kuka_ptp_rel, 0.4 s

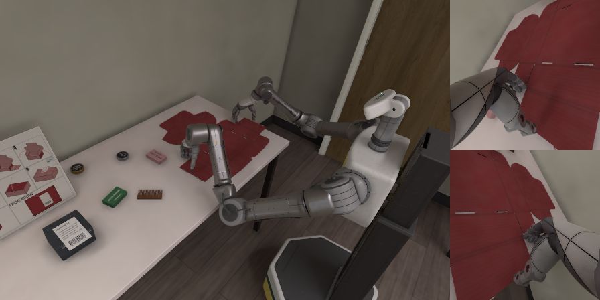R joints 49 33 -17 92 48 -96 -5, 735 -254 803, -5 -15 -99, 79 60 -13, 83, tips 11 1 133, 25 101 135, 6 101 135, -11 101 131. L joints 49 28 -16 92 44 -98 -4, 733 225 804, -5 15 -99, -79 60 13, 83, tips 11 -1 133, 25 -102 135, 6 -101 135, -11 -101 131. Torso joints 533. Base. Camera 56 1065 1748, 40 -67 -62, -82 -57 9

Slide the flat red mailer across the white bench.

R: PTP_REL {A1 -2.08, A2 -0.18, A3 0.14, A4 5.36, A5 -0.40, A6 -2.10, A7 2.85}
R: GRIP(83.3)
L: PTP_REL {A1 -2.56, A2 1.09, A3 1.27, A4 4.74, A5 0.65, A6 -1.98, A7 0.95}
L: GRIP(83.3)
